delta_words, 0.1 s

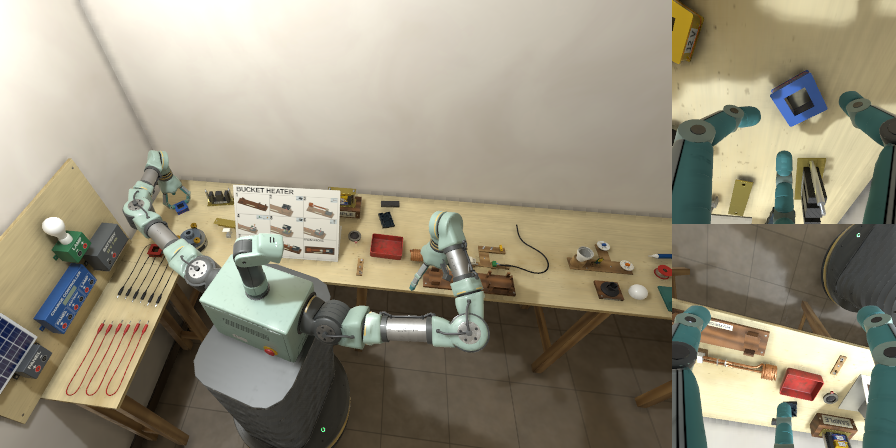R 283 1044 654, 0 100 0, -93 0 38, 142, tips 0 -82 147, 71 41 147, -71 41 147. L -729 1226 1156, 0 100 1, -56 -1 83, 73, tips 0 65 147, 30 -17 147, -30 -17 146. Base. Camera 1300, -2 77 64, 100 2 0

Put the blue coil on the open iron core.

R right 0 L left 1 down 7 tipaway 0t500500500i499500499m500500500 B500500500
